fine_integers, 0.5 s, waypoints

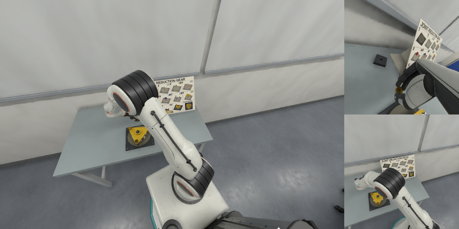R 638 91 65, 3 -4 -100, 41 -91 4, 16, tips 22 45 176, 34 82 178, 9 82 178, -14 58 82, -31 58 74. Camera 10 122 804, 56 -30 -77, -47 -88 0
63780,9063,6466,30304,6533,302,1573,2159,4505,17612,3383,8238,17841,872,8177,17753,-1384,5849,8207,-3053,5848,7407

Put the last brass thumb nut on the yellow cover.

54343,7069,9502,30028,7731,215,104,2243,5313,17396,3280,7741,17693,862,7804,17584,-1434,5979,7973,-3022,5880,7309
